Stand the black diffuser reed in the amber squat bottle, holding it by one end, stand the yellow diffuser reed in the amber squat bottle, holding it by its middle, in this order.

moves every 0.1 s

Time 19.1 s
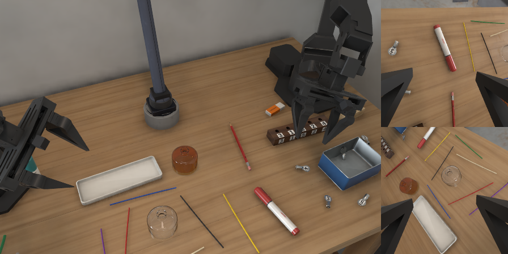C545 R454621345563577509473533410066 L563636374471587460407465491066

R501495500499500499500 L499494499498500501500
R504496501495496500500
R508498502489489501494
R516502504480479504500
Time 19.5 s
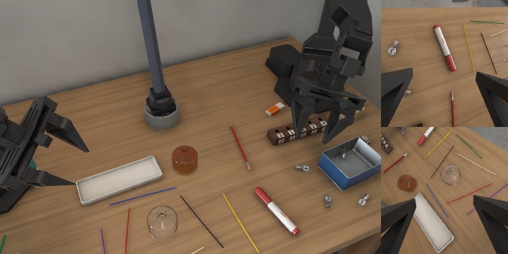C545 R454621346561578509478527406060 L563636374471587460407464491066

R523508507473470507495 L500494499
R529513510467462510500
R532517511463456511493
R534519511461452512500
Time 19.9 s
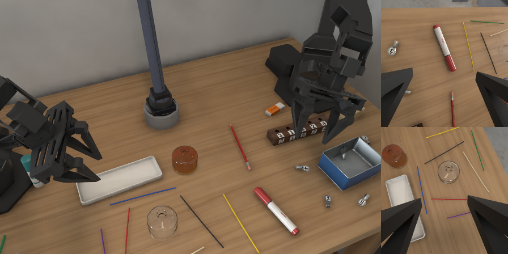C545 R461627349549587503517494402048 L563636374471587460407464491066

R536521512460450512493
R538522513461449512500
R538523515461449513495
R538523515461448513500
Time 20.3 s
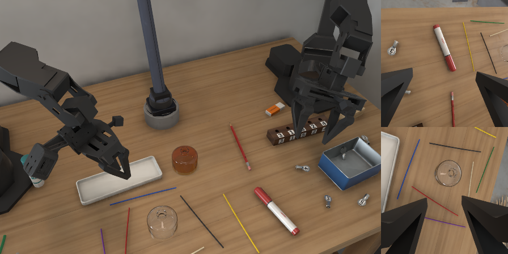C545 R471635352537592489567465435036 L563636374471587460407464491066

R539525515462448513496
R540526515462448513500
R542527516463448514500
R543528517463448515500
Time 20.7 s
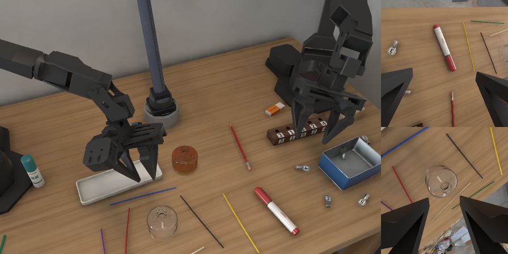C545 R482645357533590472594465497032 L563636374471587460407464491066

R544532517464449516500
R542534516468454516500
R539536515474461514497
R532532512481472511497
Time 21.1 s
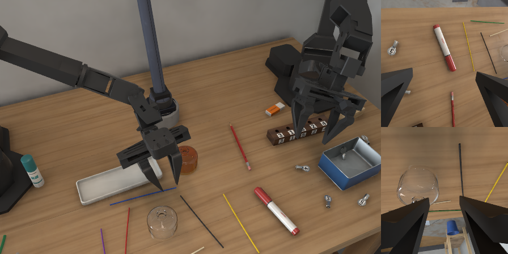C545 R493657361533585459586490550029 L563636374471587460407464491066

R524527509489483507500
R517518506495492504500
R511508504498496501500
hold
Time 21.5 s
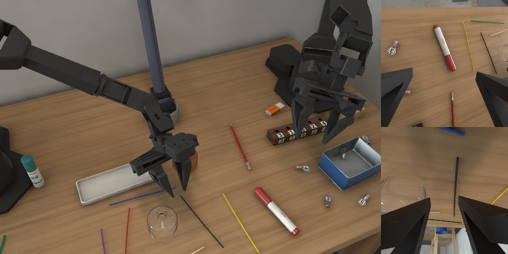C545 R497664363532584456581499558029 L563636374471587460407464491066

hold
R507495501
R511499498500500498500
R516505496500500498497
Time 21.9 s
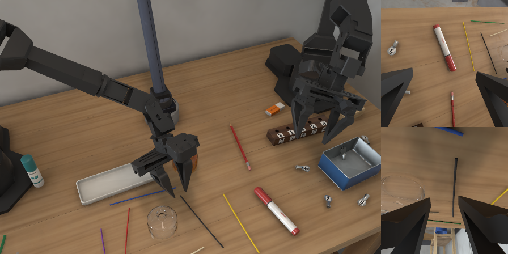C545 R498665363532584456581500559029 L563636374471587460407464491066

R521513494500501498500
R522520494500501498494
R520521495
R516520497
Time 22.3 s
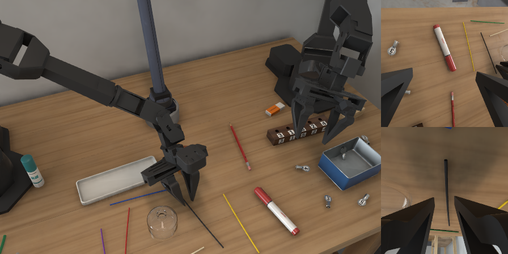C545 R502671361531584456582500558021 L563636374471587460407464491066

R510518497500500499500
R504516498500500500500
R502511498
R501511498
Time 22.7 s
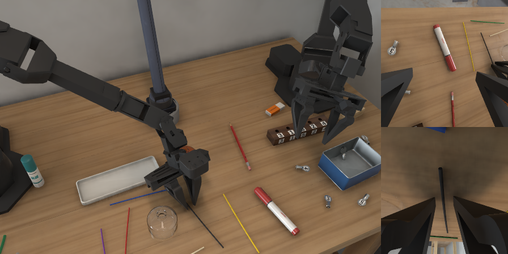C545 R503675361531584456582500558019 L563636374471587460407464491066

hold
hold
R502503498
R503496498501500501482
R503494498
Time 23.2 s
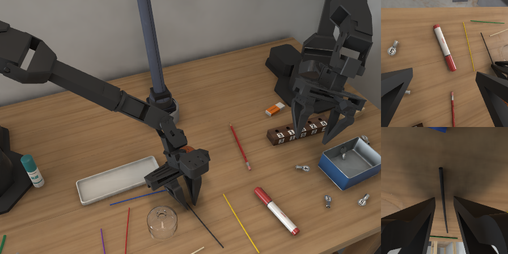C545 R504675361531584456581500558014 L563636374471587460407464491066

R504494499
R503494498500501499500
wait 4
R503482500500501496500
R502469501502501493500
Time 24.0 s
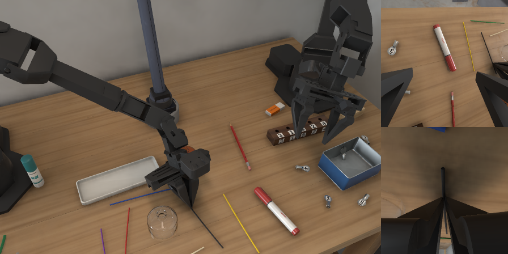C545 R503675361530585457582500558002 L563636374471587460407464491066

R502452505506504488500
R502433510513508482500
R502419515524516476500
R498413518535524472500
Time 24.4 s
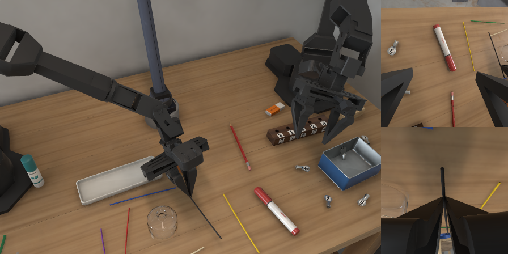C545 R503664364536586463585486551003 L563636374471587460407464491066

R495414520545530471500
R493418522550532471500
R492422524554533473500
R492426525556533475500
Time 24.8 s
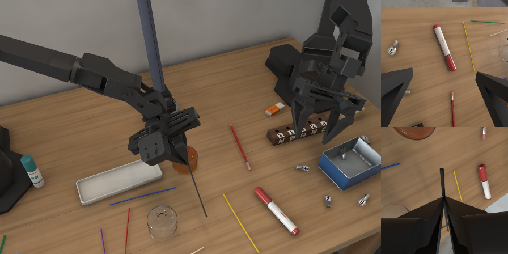C545 R501645371551586492586450504002 L563636374471587460407464491066

R493429524557533477500
R494432522558533480500
R493436521558532482500
R492440522558531485500
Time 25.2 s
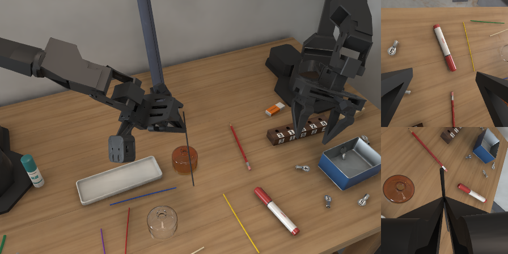C545 R499631378565574517570449450002 L563636374471587460407464491066

R490447523555528488500
R489456523548523491500
R490476520535516495500
R492494516522510500500
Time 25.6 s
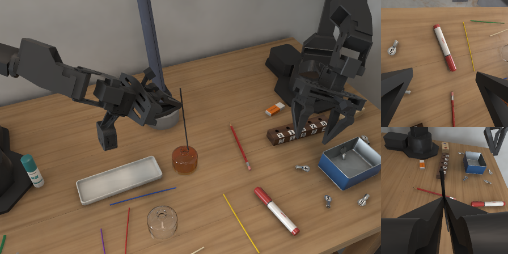C545 R497620386579551533545488412002 L563636374471587460407464491066

R495500511512505501500
hold
R498494503
hold
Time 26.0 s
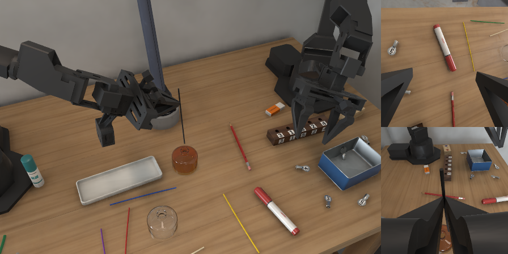C545 R496622388579550535542498409002 L563636374471587460407464491066

R499493502
R499499505500500498500
R500505509500500499500
R500512512
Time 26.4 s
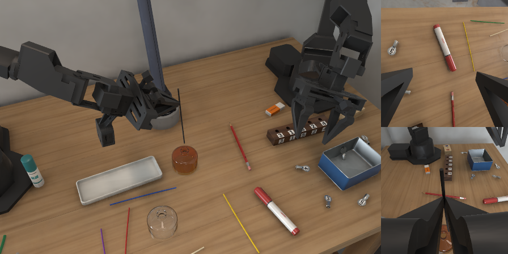C545 R496623389579550535542498409002 L563636374471587460407464491066

R501518512
R501520509
R502518506
R501512503
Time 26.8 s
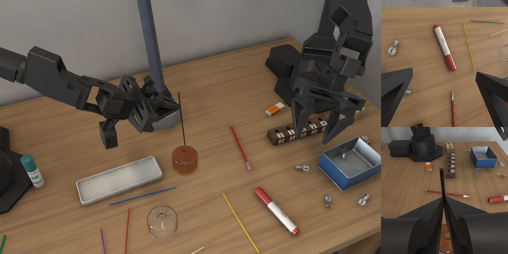C545 R496628392579549535542497409002 L563636374471587460407464491066

hold
hold
hold
R501502499
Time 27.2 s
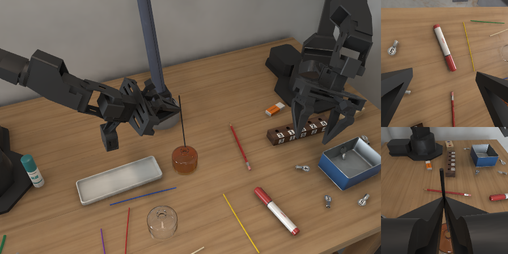C545 R496630393580549535542498409002 L563636374471587460407464491066

R501505499
R500510498
R500515497
R500519497
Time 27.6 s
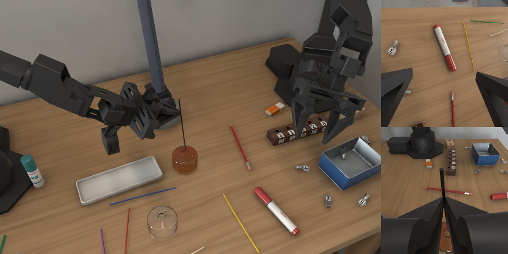C545 R496633393579549536542497409002 L563636374471587460407464491066

R500523498501502500500
R499523499
R499523499502501500500
R499520500
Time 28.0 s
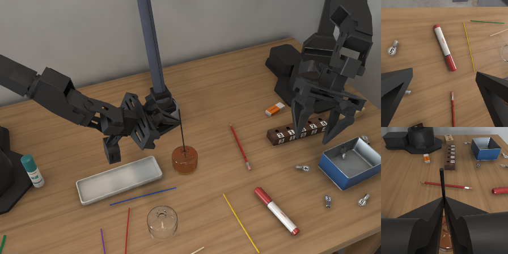C545 R496639392580549535542497409002 L563636374471587460407464491066

R500516500
R500511500
R500507500
R500504500
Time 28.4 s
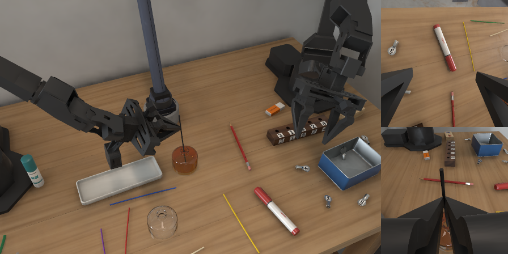C545 R496644392580549535542498409002 L563636374471587460407464491066

hold
hold
hold
R500499500501500500514
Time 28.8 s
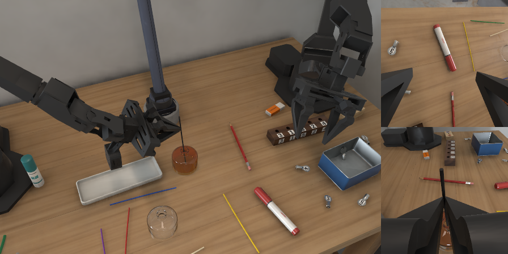C545 R496644392580549535542498409002 L563636374471587460407464491066

hold
hold
hold
R499497499500500499504 L498493497498500500494
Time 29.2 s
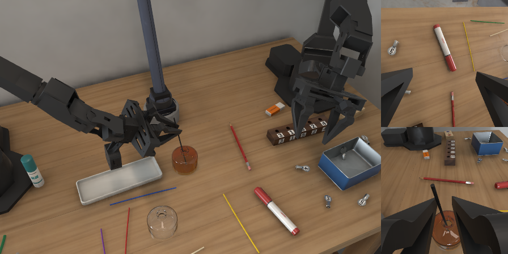C545 R496645392580549535541499409019 L563636374471587460407464491066

R495489497500500497500 L492496492500499498500
R488481494500501495509 L484499484502497494484
R477476491500502495500 L472506473504494490500
R467473488500503494513 L462513465504492486484
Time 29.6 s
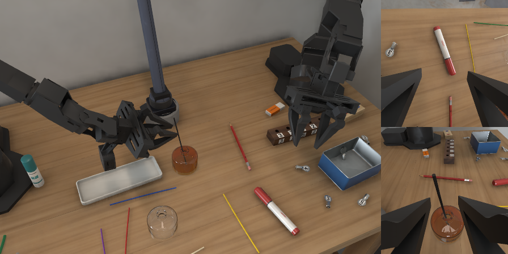C545 R491644391580549534540498409033 L559638370479590462406471484044

R456474486501502495500 L452520459501489483500
R447477485501501496516 L445524456498487481491
R443478486501499497500 L442527455493485481500
R442481487500498497512 L442530455489485482500
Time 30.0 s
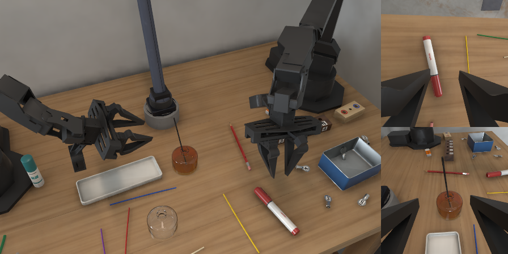C545 R476639386581548534539499408057 L544647357503592460406489469030

R446485490499497497500 L448532459488487485500
R453488492499497498504 L455533465489491488500
R463490493498498498500 L467528475493495492500
R473491494 L478521483496498495500
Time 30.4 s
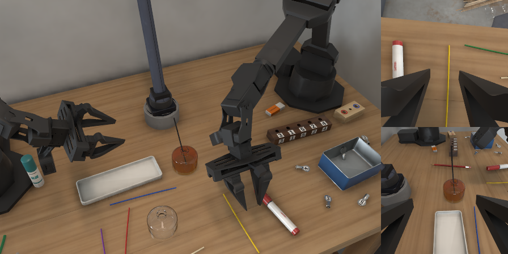C545 R462638383580548536542498409066 L531659348519587454409498459030

R483492496 L488511490
hold
hold
hold
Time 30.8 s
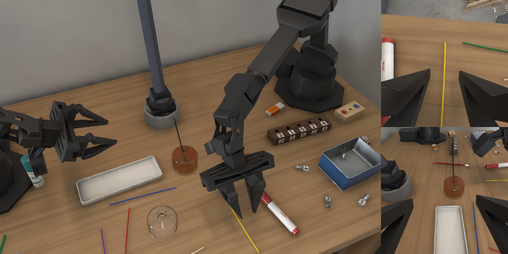C545 R459637383580548535542497409066 L530662347521586454409500459030

L496501500
L496511503499501501496
L495522506
L495529508500501500495
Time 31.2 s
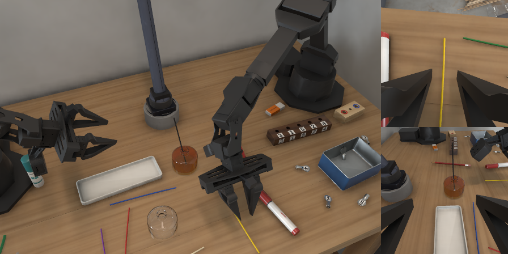C545 R459637383580548535542497409066 L529665347520586454409500459026

L495528507
L496525506
L497520503
L498515501
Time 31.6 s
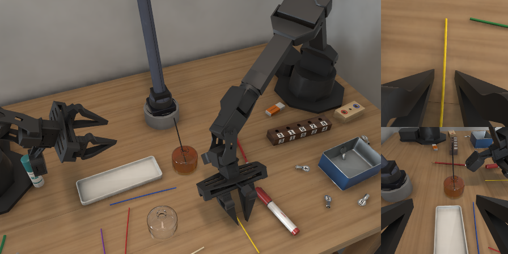C545 R459637383580548535542497409066 L528675349521586454409500459021

L498510500
L497505500
hold
hold
L498497498
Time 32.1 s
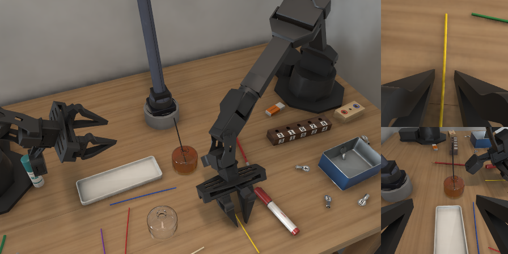C545 R459637383580548535542497409066 L528677349521586454409500459020

L499492496500501501480
L499491496
hold
hold
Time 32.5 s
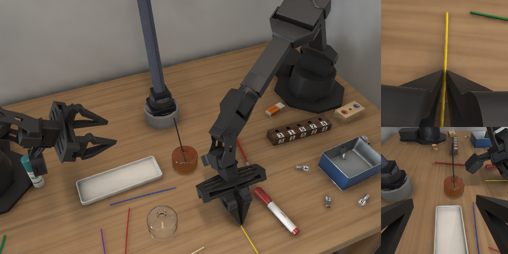C545 R459637383580548535542497409066 L528677350520587454408500460002

L500491495
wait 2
L497479496496499502500
L496466498495499505500
L494451502495498509500
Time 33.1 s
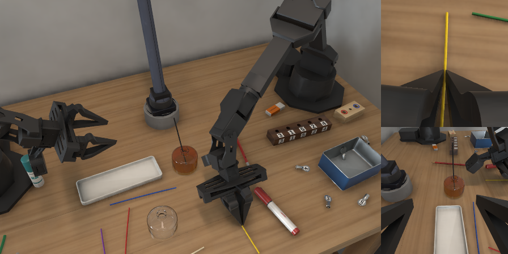C545 R459637383580548535542497409066 L528676350520587455409500460002

L492435508497496515500
L489423517501490525500
L488418525507485535500
L486420530513481542500
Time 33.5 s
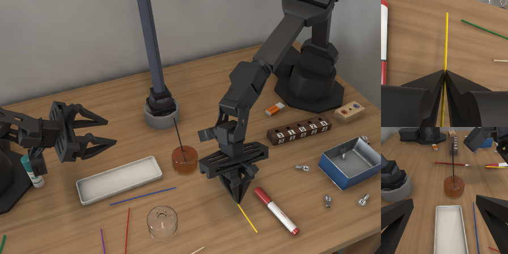C545 R459637383580548535542497409066 L525660355503592461416481449002

L483424534518479547500
L481431537523479548500
L480435538526480549500
L479440539528482548500
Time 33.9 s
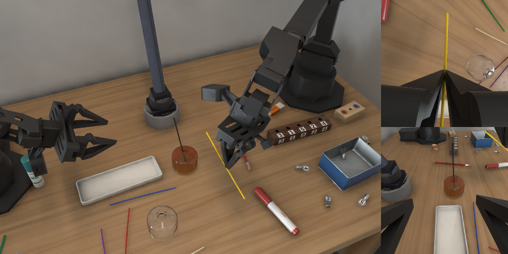C545 R459637383580548535542497409066 L519645366464592483444464425002

L478443540529483548500
L476446542531484547500
L475449543532485546500
L472459542530488539500
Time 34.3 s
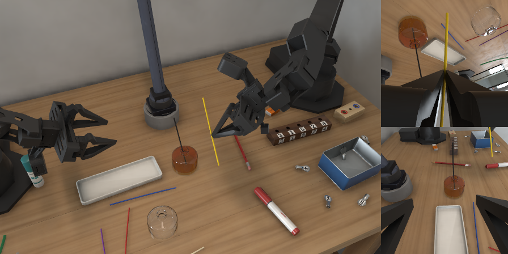C545 R459637383580548535542497409066 L511634379427568503474476406002

L471470539526492531500
L472484529518497520500
L475493519510501512500
L482497511
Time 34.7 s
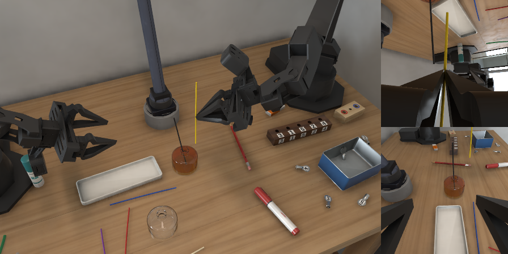C545 R459637383580548535542497409066 L503630387414550511482491402002

hold
hold
L497497501500501501500
hold
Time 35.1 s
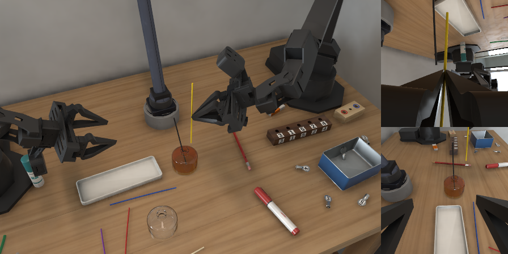C545 R459637383580548535542497409066 L502632388414549513481492402002

hold
L497496504499500501500
L496497508499499501500
L494505512500499500500
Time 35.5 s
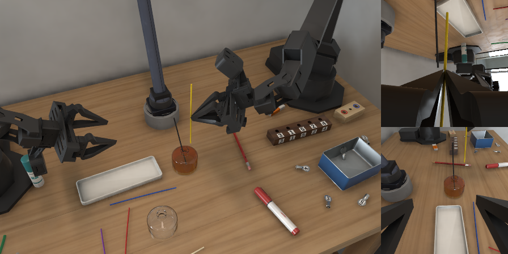C545 R459637383580548535542497409066 L501632389414550513481493402002

L493512514501499500500
L492515514
L493517512501500501500
L494517508
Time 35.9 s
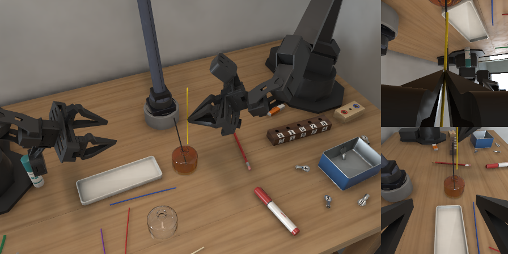C545 R459637383580548535542497409066 L499639393414550513481494402002

L496516504
L497510502
hold
hold
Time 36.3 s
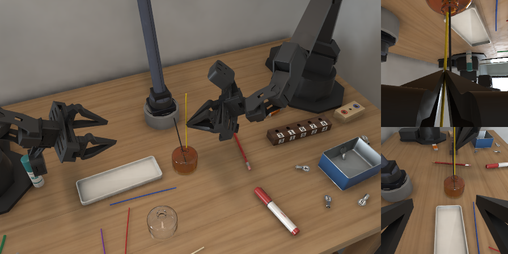C545 R459637383580548535542497409066 L499642394415550514481495402002

hold
L497496498499499501500
L495494496498499501500
hold
L495494495
L496494495498500502500
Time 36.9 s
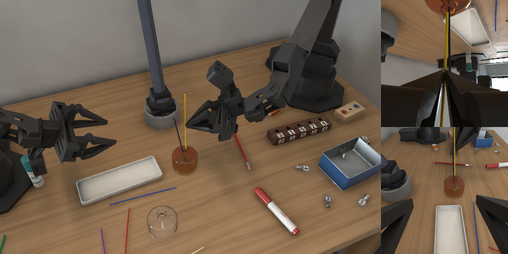C545 R459637383580548535542497409066 L498643393415550513482495402002

L496494496
hold
hold
L497495496
L497498495
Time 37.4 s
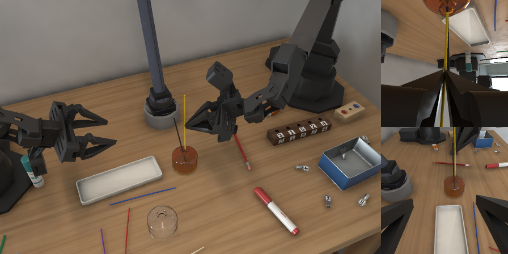C545 R459637383580548535542497409066 L498643393414550513481494402002

L498505496500499501500
L499511497
L500516497
L501520499500499500500
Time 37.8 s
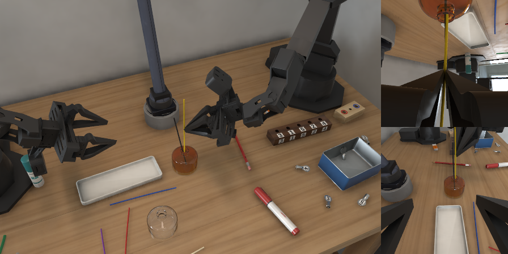C545 R459637383580548535542497409066 L497646393414550513481494402002

L501522499
L501521498
L501518498
L501515498
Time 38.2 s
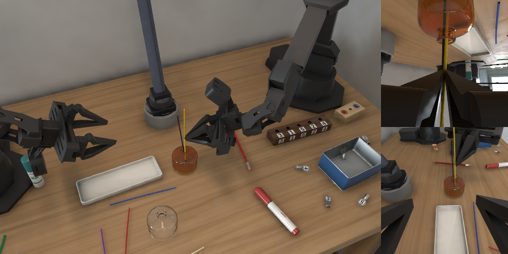C545 R459637383580548536542497409066 L498653393415550514481495402002

L501511498
L501507498
L501504499
hold
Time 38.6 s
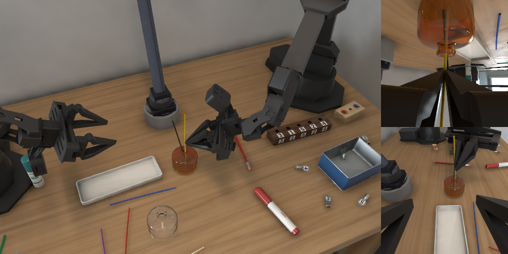C545 R459637383580548536542497409066 L498657393415550513481495402002

L500499499500499501500
hold
L500498498500499501514
hold
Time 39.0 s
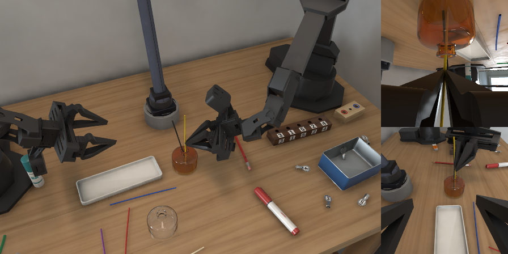C545 R459637383580548536542497409066 L498657393414550513482495402006

hold
hold
L502496499500499500504
L506490499499498501500
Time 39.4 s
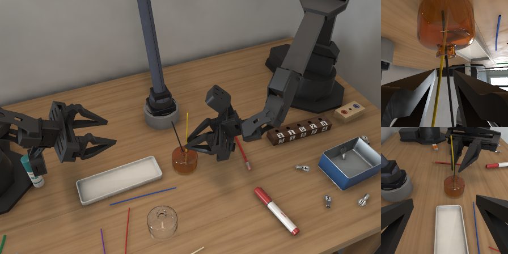C545 R459637383580548536542497409066 L498657392414550513482495402020

L513483499498497501509
L524476501498496502500
L533468504498496502513
L542463507
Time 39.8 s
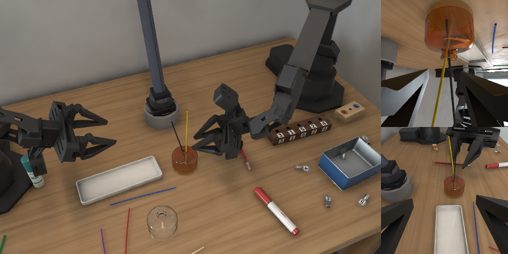C545 R459637383580548536542497409066 L504656393414551511485497401038

L548460511499500502516
L549458513498502503500
L548457515497503503512
L543458515497503502500
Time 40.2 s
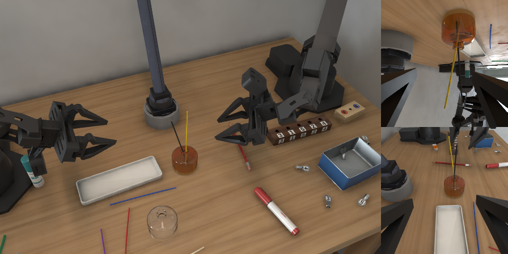C545 R459637383580548536542497409066 L518647396414550512484497401062

L538461515496503501504
L530467512
L523473510
hold
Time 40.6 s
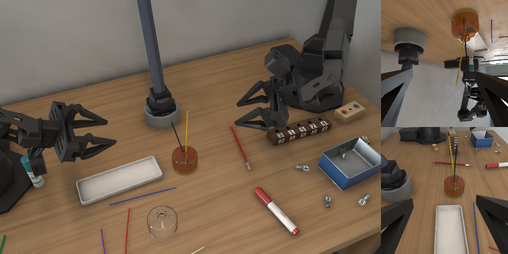C545 R459637383580548536542497409066 L528639400415550514482496402066

L508485504497500501500
hold
hold
hold
